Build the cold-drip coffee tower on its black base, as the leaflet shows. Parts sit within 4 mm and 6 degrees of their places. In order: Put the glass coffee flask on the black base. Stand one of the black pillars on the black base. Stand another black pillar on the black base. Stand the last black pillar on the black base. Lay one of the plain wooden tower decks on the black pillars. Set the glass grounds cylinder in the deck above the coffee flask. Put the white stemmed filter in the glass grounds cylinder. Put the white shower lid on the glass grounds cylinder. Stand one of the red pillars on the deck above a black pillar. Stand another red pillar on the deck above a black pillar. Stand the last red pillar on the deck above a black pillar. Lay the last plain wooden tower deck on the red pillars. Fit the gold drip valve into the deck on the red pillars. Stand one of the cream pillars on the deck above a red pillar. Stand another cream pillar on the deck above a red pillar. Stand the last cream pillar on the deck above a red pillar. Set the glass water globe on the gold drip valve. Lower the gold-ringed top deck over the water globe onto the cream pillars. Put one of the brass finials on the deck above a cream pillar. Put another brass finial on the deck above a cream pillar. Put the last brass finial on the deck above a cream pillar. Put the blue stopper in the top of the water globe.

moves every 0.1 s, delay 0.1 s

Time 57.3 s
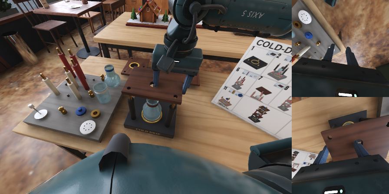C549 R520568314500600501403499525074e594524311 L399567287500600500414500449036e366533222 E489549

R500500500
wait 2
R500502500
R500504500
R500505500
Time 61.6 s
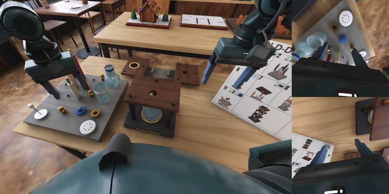C549 R563566319498600500402498518088e625534281 L438578322500600500414500449076e384523271 E489549

R527502503500499499500 L534509531e532500531
R513501501 L526507524
L517505516
R499499500500500500500 L508502507
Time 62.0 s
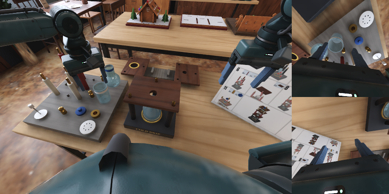C549 R575567320498600500401498516088e629536272 L453582334500600500414500449076e397523284 E489549

L502500502
hold
hold
hold
L498506501
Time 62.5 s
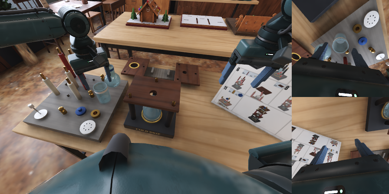C549 R575567320498600500401498516088e629536272 L455582336500600500414500449076e399523286 E489549

L497514502
L498520501
L499521501
L500518500
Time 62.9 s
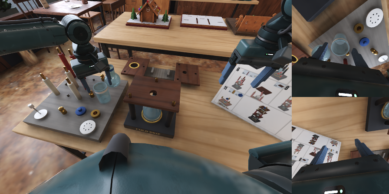C549 R575567320498600500401498516088e629536272 L454588337500600500414500449076e399526286 E489549

L500513500
L500506500
L500502500
hold
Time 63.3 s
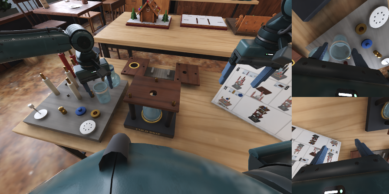C549 R575567320498600500401498516088e629536272 L454593337500600500414500449076e399529287 E489549

L500500500500500500475
hold
hold
hold
hold
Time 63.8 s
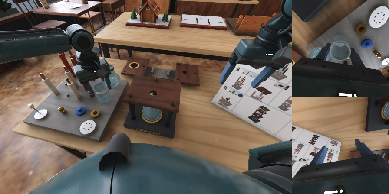C549 R575567320498600500401498516088e629536272 L454593337500600500414500449057e399529287 E489549

hold
L500495500
L500486500
L501473500e501486498
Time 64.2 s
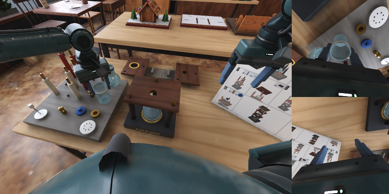C549 R575567320498600500401498516088e629536272 L454592337500600500414500449056e399528287 E489549

L504460499e504478498
L510453497
L517451495
L525454494
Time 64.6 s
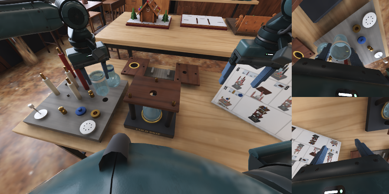C549 R575567320498600500401498516088e629536272 L457575336500600500414500449056e400521286 E489549

L532458492
L538463490e526477506
L542467488
L545472487
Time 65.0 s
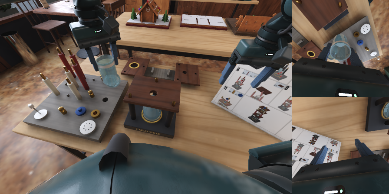C549 R575567320498600500401498516088e629536272 L471558332500600500414500449056e409512288 E489549

L547478487
L549484487
L550489486e539488505
L545495487
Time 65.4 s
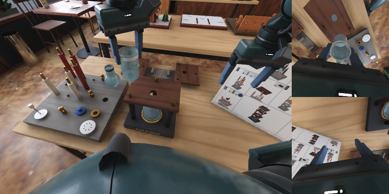C549 R575567320498600500401498516088e629536272 L492549326500600500414500449056e424505291 E489549

L535500490
L522502494
L510501498
hold
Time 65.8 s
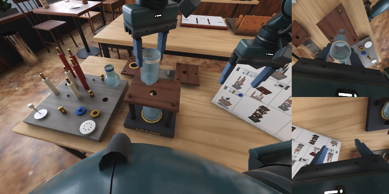C549 R575567320498600500401498516088e629536272 L505549322500600500414500449056e436503292 E489549

hold
L499500500
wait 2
L503500494
L506501488
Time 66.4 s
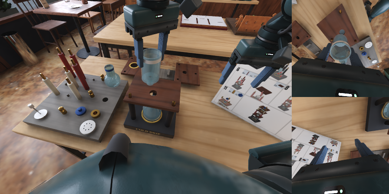C549 R575567320498600500401498516088e629536272 L505549322500600500414500449056e436503293 E489549

L507503485
L505505487
L503508492
L501510498
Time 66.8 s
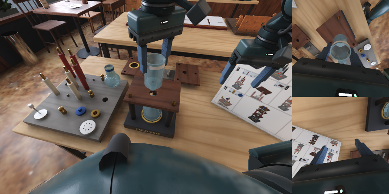C549 R575567320498600500401498516088e629536272 L507550317500600500414500449056e437503292 E489549

L500511500
L500511500
L500511500
L500511501
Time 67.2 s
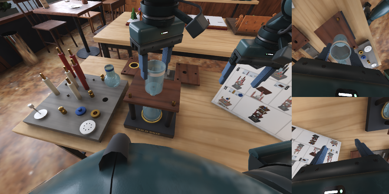C549 R575567320498600500401498516088e629536272 L507555316500600500414500449056e436505293 E489549

L500511501e499502501
L499510500e499501501
L500506500e499501500
hold
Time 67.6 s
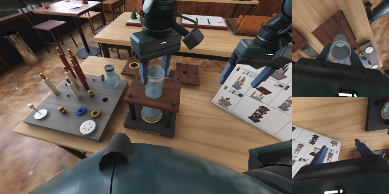C549 R575567320498600500401498516088e629536272 L507560317500600500414500449056e436506294 E489549

hold
hold
L500501500500500500514
hold
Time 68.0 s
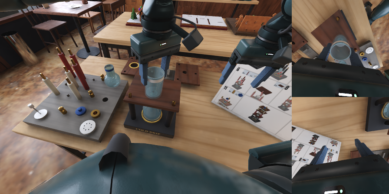C549 R575567320498600500401498516088e629536272 L507560317500600500414500449056e436506294 E489549

hold
hold
L500498500
L500490500
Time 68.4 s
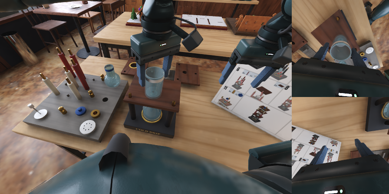C549 R575567320498600500401498516088e629536272 L507560317500600500414500449070e436506294 E489549

L499481500
L497472500
L492468500500500500462
L478475500
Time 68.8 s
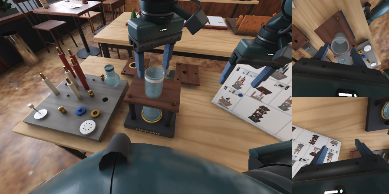C549 R575567320498600500401498516088e629536272 L506551317500600500414500449070e436504293 E489549

L463487500
L452499500e456500489
L448508499
L447513499
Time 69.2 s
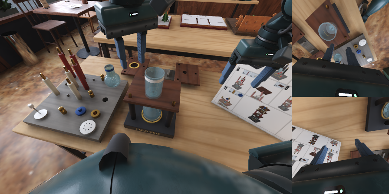C549 R575567320498600500401498516088e629536272 L490547317500600500414500449035e424502289 E489549

L447517499
L448519499
L449519499e460515480
L450520500e463515478
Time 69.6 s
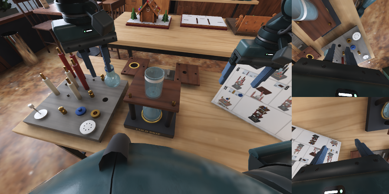C549 R575567320498600500401498516088e629536272 L468554316500600500414500449032e404508283 E489549

L450521500e465517476
L450522499e467519475
L450522499e469519473
L450522499e474516473
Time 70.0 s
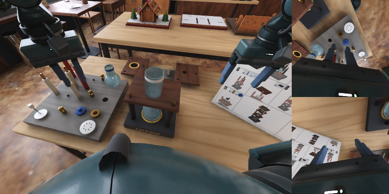C549 R575567320498600500401498516088e629536272 L446563316501600500414501449032e388515273 E489549

L450522500
L450522500
L451523500
L451523499
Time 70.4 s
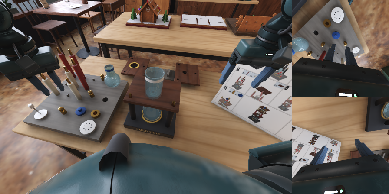C549 R575567320498600500401498516088e629536272 L424573316500600500414501449032e377523261 E489549

L450523499
L450522500
L452520500
L460515499e495504485
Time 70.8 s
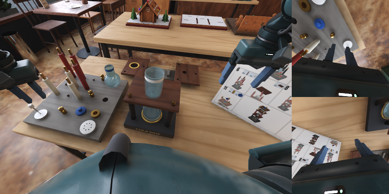C549 R575567320498600500401498516088e629536272 L403583316501600500414501449032e371530250 E489549

L470509499
L485503500
L495501500
hold
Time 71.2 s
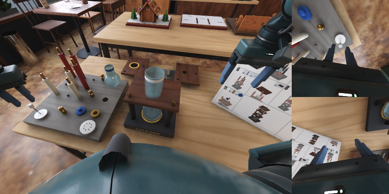C549 R575567320498600500401498516088e629536272 L393586316501600500414501449032e369532244 E489549

hold
hold
L500507501
L500514501
L500516501
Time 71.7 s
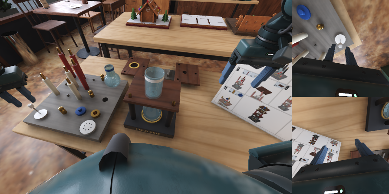C549 R575567320498600500401498516088e629536272 L392588316500600500414500449032e369532245 E489549

L500513501
L500507500
hold
hold
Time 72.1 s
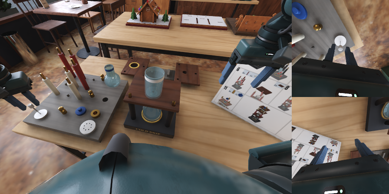C549 R575567320498600500401498516088e629536272 L392592316500600500414500449032e369533245 E489549

L500500500500500500478
hold
hold
hold
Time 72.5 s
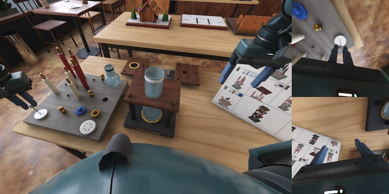C549 R575567320498600500401498516088e629536272 L392592316500600500414500449014e369533245 E489549

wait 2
L501498500500500500497
L502488500500500500497
L505476501500500500497
L516465501500500500497
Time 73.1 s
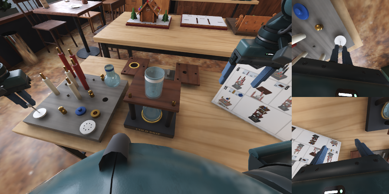C549 R575567320498600500401498516088e629536272 L393589316500600500414500449013e369533245 E489549

L528460502500500500497
L538461502500500500497
L543464502499500500497e510480520
L546468502499500500497
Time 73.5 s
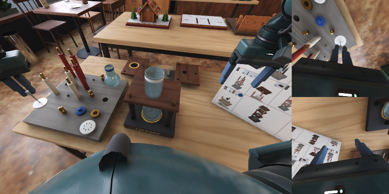C549 R575567320498600500401498516088e629536272 L406573317500600500414500449013e371528249 E489549

L548470502500500500497
L549473502500500500497
L550474502500500500497
L550476503500500500497e524479527
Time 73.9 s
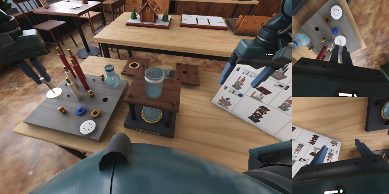C549 R575567320498600500401498516088e629536272 L426561318499600500414499449013e378520260 E489549

L551476503500500499506e527478526
L551478502e529479525
L551479502
L552479503
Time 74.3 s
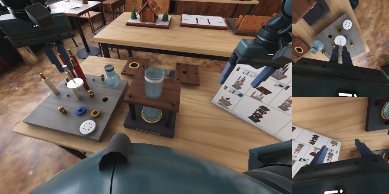C549 R575567320498600500401498516088e629536272 L448551319500600500414500449013e389511272 E489549

L553480503
L553480503
L552481502501500500500e543482517
L553482502e545482514
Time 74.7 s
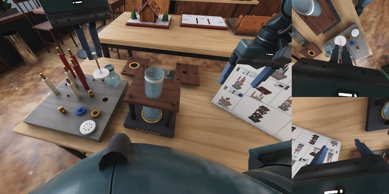C549 R575567320498600500401498516088e629536272 L471542320500600499414500449013e406504282 E489549

L553483503e548485512
L553484503e550489511
L552486503e549491508
L543490502e542494505
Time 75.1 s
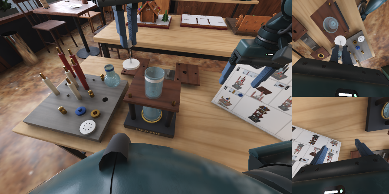C549 R575567320498600500401498516088e629536272 L494534320500600500414500449013e426497287 E489549

L531494501e531497502
L516497501
hold
L500500500
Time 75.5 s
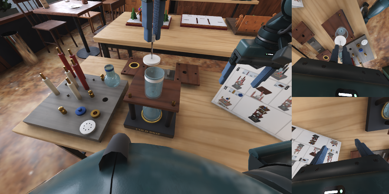C549 R575567320498600500401498516088e629536272 L505532321500600500414500449013e440495288 E489549

hold
hold
L503501495
L505501491
L506503489
